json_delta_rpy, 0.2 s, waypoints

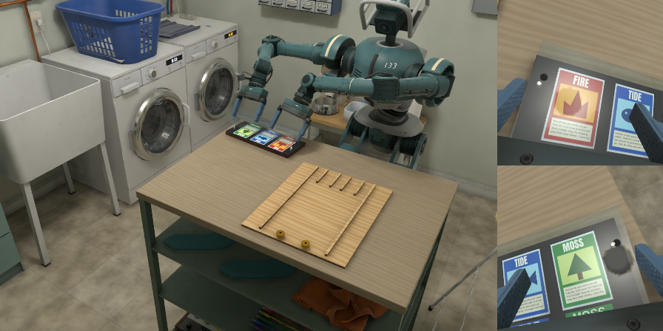R 482 -345 75, 61 11 -78, 2 -99 -13, 110. L 474 -148 71, 62 -5 -78, 9 -99 14, 110. Base. Camera 1685 768 875, -63 -57 -53, -68 74 1

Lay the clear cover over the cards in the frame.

{"right": {"position": {"x": -1.3, "y": 18.7, "z": -1.4}, "rotation": {"roll": 3.1, "pitch": -0.1, "yaw": 2.2}}, "left": {"position": {"x": -3.5, "y": -14.3, "z": 2.0}, "rotation": {"roll": -3.1, "pitch": 0.0, "yaw": -1.3}}, "base": {"forward": 0.0, "left": -0.1, "turn_left": 0.0}}
